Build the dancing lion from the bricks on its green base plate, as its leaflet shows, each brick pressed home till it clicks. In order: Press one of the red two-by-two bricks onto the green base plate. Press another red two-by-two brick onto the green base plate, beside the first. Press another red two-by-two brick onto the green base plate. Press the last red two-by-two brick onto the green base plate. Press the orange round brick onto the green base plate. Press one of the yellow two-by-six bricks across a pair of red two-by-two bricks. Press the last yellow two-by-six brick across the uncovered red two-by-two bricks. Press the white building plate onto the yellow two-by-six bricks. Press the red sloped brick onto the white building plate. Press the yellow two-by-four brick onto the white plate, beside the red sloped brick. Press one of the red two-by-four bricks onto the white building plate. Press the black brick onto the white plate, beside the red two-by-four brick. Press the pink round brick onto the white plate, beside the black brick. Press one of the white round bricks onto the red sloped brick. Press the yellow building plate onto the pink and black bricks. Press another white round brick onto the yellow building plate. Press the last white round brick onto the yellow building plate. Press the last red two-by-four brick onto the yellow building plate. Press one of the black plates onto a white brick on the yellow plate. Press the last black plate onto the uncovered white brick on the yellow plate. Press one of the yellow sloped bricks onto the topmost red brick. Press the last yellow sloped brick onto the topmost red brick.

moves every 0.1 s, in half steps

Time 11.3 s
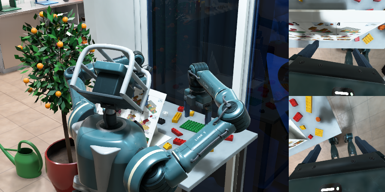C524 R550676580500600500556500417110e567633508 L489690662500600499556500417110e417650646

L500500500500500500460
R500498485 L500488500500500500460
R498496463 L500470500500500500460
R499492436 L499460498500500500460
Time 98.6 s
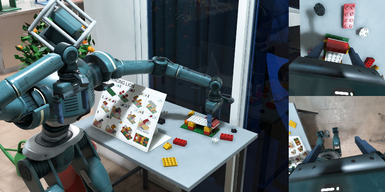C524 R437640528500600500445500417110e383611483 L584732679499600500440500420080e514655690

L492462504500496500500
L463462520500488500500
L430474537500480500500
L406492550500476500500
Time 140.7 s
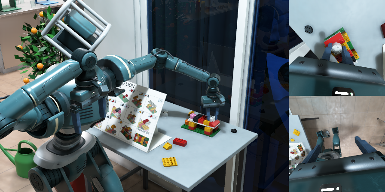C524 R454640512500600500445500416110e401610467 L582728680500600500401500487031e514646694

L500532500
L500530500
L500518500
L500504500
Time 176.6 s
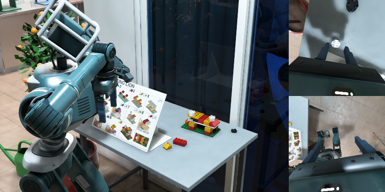C524 R467640530500600500477500403110e432611469 L465735747500600499588500453047e421625722

hold
hold
hold
L501524498
L501548498
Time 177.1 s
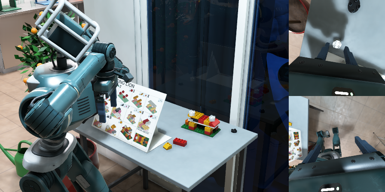C524 R467640530500600500477500403110e432611469 L464737747500600500589500453047e422626722

L501548498e522526509
L500532500502502501500e511520506
L500516500e503512503
Le502502501
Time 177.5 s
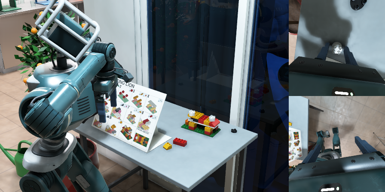C524 R467640530500600500477500403110e432611469 L464744747499600500588501453047e425630724

hold
hold
L500498500501500498460
L500500500500500500460
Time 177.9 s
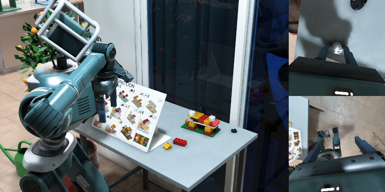C524 R467640530500600500477500403110e432611469 L464744747500600500588500453047e425630724

L500500500500500500460
L500500500500500500462
L500500500
hold
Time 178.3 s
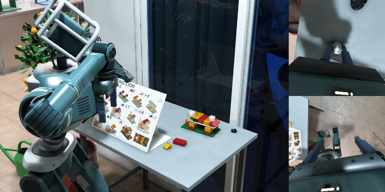C524 R467640530500600500477500403110e432611469 L464744747500600500588500453030e425630724

L500496500
L502476501
L505454504500498500500
L521440513500494500500
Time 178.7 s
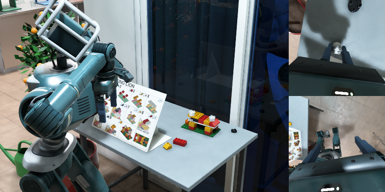C524 R467640530500600500477500403110e432611469 L465738747500600501589500454030e423628723

L541434524498488499500
L550424527498476499500
L541416528500468500500
L517420533500476500500
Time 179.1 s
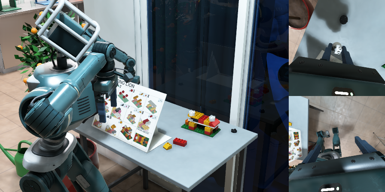C524 R467640530500600500477500403110e432611469 L474724752500600500594500467030e422624722

L497432535
L483450528
L481466515
L486484506
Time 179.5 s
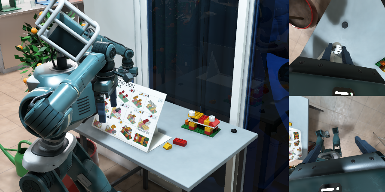C524 R467640530500600500477500403110e432611469 L471712758500600500596500471031e418621720

L495496503
hold
hold
B501500499
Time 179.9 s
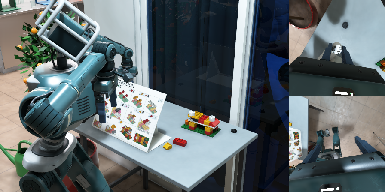C524 R467640530500600500477500403110e432611469 L471712758500600500596500471031e417621720

B508498491
B521495478
B535492462
B548489449
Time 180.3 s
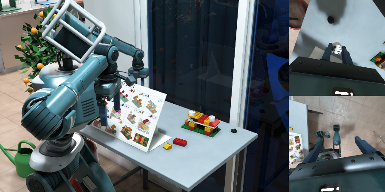C524 R471640522500600500470500405110e432611465 L493712748501600500593499464031e431621716

B556486440
B560485436
L500498498 B559485436
L500498500500498500500 B554486442
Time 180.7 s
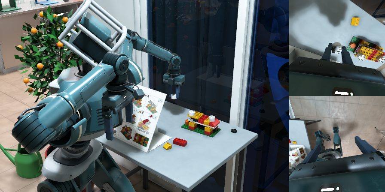C524 R479640499500600500453500412110e430611451 L542712718500600500585500447031e475621698

B545489451
B532492464
B517496480
hold
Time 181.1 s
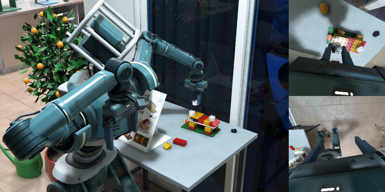C524 R481640487500600500445500416110e427611443 L563712700500600500580500440031e500621683

hold
hold
L500500498
hold
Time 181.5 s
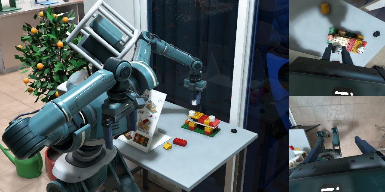C524 R481640488500600500445500416110e427611443 L562712701500600500580500441031e499621684

hold
hold
L500516500
L500532500
L502536500500502500500
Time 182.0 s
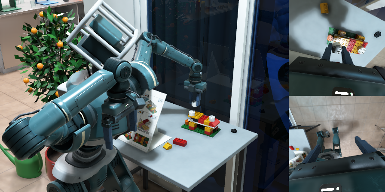C524 R480640488500600500445500416110e427611443 L562714701500600500580500441031e500622684

L502528500
L500516500
hold
hold
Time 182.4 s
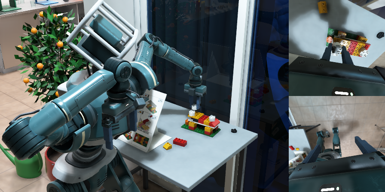C524 R481640488500600500445500416110e427611443 L562719701500600500580500440031e502623684

hold
hold
hold
L496500502
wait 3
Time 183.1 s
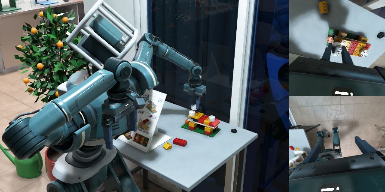C524 R481640488500600500445500416110e427611443 L562719701500600500580500440031e501623684

L506500500500496500500
L510500502502490502500
L506508502
L502514500
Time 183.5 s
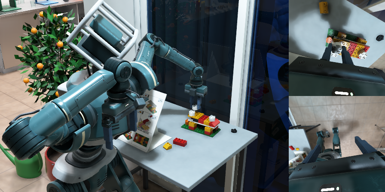C524 R481640488500600500445500416110e427611443 L563720701499600501583501444031e503624684

L500516498
L500512498
L500510498
L500510500
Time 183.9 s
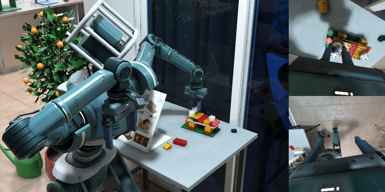C524 R481640488500600500445500416110e427611443 L563723701499600501582501443031e504625684

L500512500
L500512500
L500516500
L500520500
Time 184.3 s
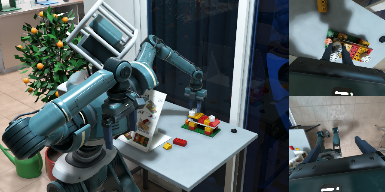C524 R480640488500600500445500416110e427611443 L563725701500600501583501444031e505626684

L500524500
L500526500
L500526500
L500524500
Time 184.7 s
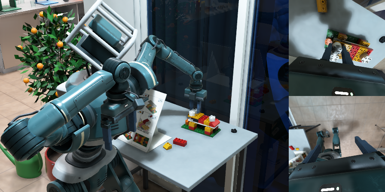C524 R480640488500600500445500416110e427611443 L563725701500600501583500444031e506626684

L500514500
L498504500
L498502500
hold
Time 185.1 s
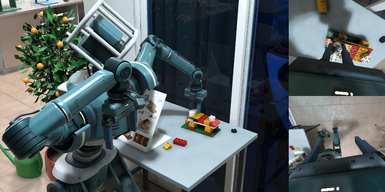C524 R481640488500600500445500416110e427611443 L563725701500600501583501444031e505626684

hold
hold
L500500500500500500540
L500500500500500500540
L500498500500500500540
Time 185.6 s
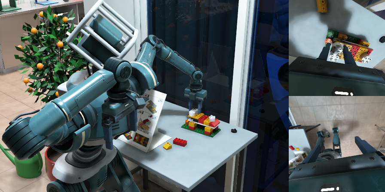C524 R481640488500600500445500416110e427611443 L563725701500600501583501444047e505626684

L500498500500500500538
L500496500
L500494500
L498480496
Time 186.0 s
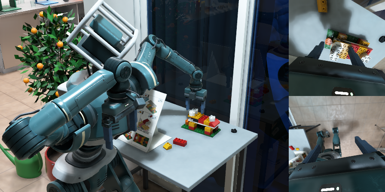C524 R481640488500600500445500416110e427611443 L563724701500600501583501444080e505625684

L491468486
L474482457
L457506426
L452522404498498500500
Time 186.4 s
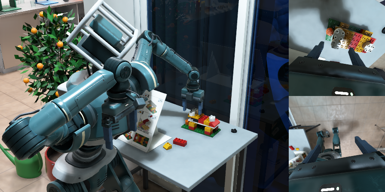C524 R481640488500600500445500416110e427611443 L557722690500600501583501444080e500620683

L456522398498496500500e492476492
L460520393500496500500e504480492
L464520391500496500500e514484493
L468518391498496500500e526492493
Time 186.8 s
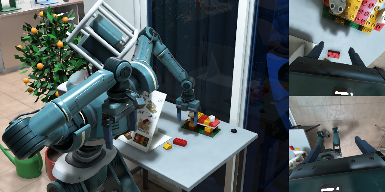C524 R481640488500600500445500416110e427611443 L548726667500600501584500446080e501615681

L470520395e528504497
L467526415500498500500
L466534439
L467536469
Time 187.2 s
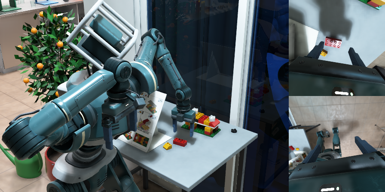C524 R481640488500600500445500416110e427611443 L541732651500600500585500447080e507617681

L472530491
L482516503
L492506502
hold
hold
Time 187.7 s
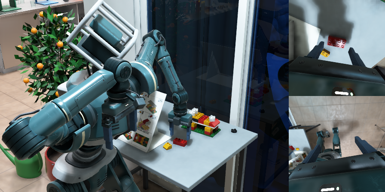C524 R481640488500600500445500416110e427611443 L538735651500600500585500447080e508618681

L500512504
L500526508
L500530508500502500500
L500528502
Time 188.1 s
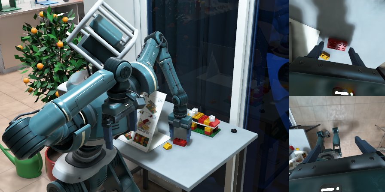C524 R481640488500600500445500416110e427611443 L538739652500600500585500447080e511621681

L500526500
L500524500
L500516500
hold
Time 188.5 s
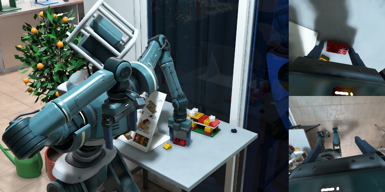C524 R481640488500600500445500416110e427611443 L538744652500600500585500447080e514624681

hold
hold
L500500500500500500460
L500500500500500500460
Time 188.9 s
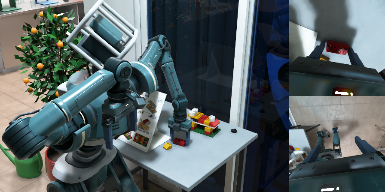C524 R481640488500600500445500416110e427611443 L538744652500600500585500447069e514624681

L500500500500500500460
L500500500500500500460
L500500500500500500490
L500500500500500500490
L500488500500500500490
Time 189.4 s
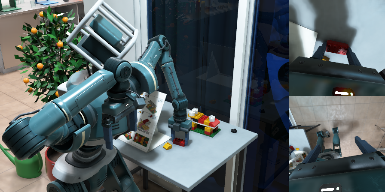C524 R481640488500600500445500416110e427611443 L538744652500600500585500447063e514624681

L500464502500502500500
L506448512500516500500e466458497
L517444525500540500500e468452493
L528448539500558500500e476454489
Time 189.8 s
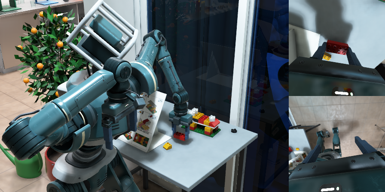C524 R480640488500600500445500416110e427611443 L540735655500600500577500436063e508617681

L534454549500562500500e484464489
L536462553500564502500e482478495
L538466557500564500500e478492501
L540466554500564500500e476502505
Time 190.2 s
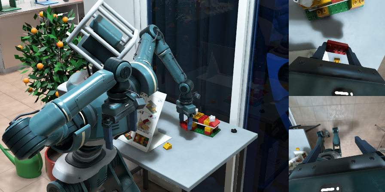C524 R481640488500600500445500416110e427611443 L546727664500600500546500411063e504612679

L540466556500564500500
L538468557500564500500
L538470557500564500500
L538470557502564500500
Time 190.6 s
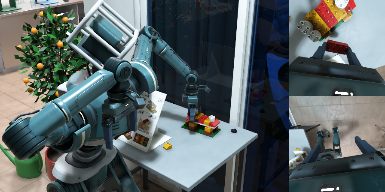C524 R481640488500600500445500416110e427611443 L556720677500600499496499400063e500614681

L540472556502564500500
L540476558502564500500
L540484556500562500500
L532500547500550500500
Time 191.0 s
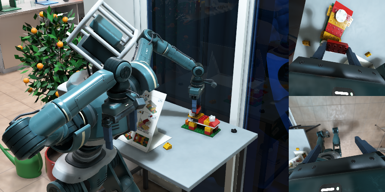C524 R481640488500600500445500416110e427611443 L564715689500600500453500412063e501619683

L519518527500532498500
L508524512502518498500
hold
hold
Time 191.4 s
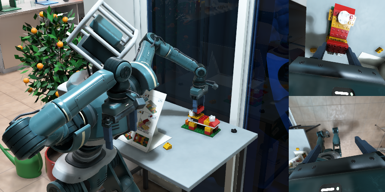C524 R481640488500600500445500416110e427611443 L567718693500600500439500421063e504623683

hold
L504500496
L506504496
L506512496
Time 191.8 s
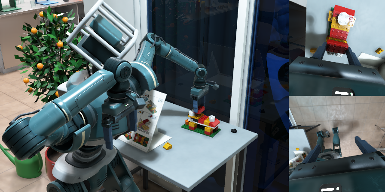C524 R481640488500600500445500416110e427611443 L567718693500600500439500421063e504623683

L502518500
L500518500
L498512502
L498510500
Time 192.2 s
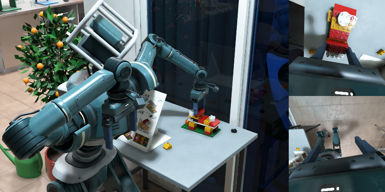C524 R481640488500600500445500416110e427611443 L567722693500600500439500420063e506624683

L500510500
L500512500
L500512500
L500518500
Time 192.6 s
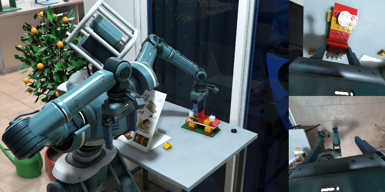C524 R480640488500600500445500416110e427611443 L567723693500600500440500420063e507625683

L500528500
L500538500
L500546500
hold
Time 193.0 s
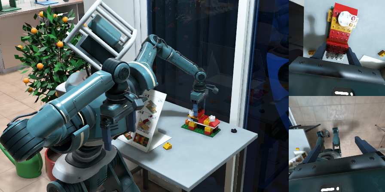C524 R480640487500600500445501416110e427611443 L567724693501600500440501420063e508625683

hold
L498528500
L498514500
L498512500
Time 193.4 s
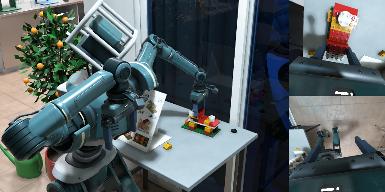C524 R480640488500600500445500416110e427611443 L567724693501600500440501420063e507625683

hold
hold
hold
L498500500
L498492500
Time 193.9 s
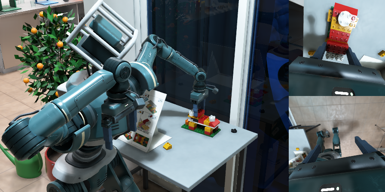C524 R480640488500600500445500416110e427611443 L567724693501600500439501420063e507625683

L500490500
hold
hold
hold
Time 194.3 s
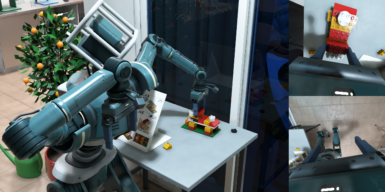C524 R481640488500600500445500416110e427611443 L567722693500600500439500420063e506624683

L498502500500500498500
L498506500
L498508500500498498500
L500510502
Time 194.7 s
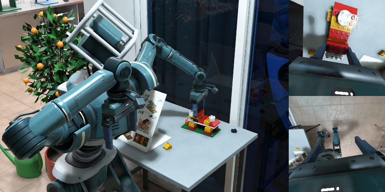C524 R481640488500600500445500416110e427611443 L567724693502600500440501420063e506624683

L500518500
L500524500
L500532500
L500540500
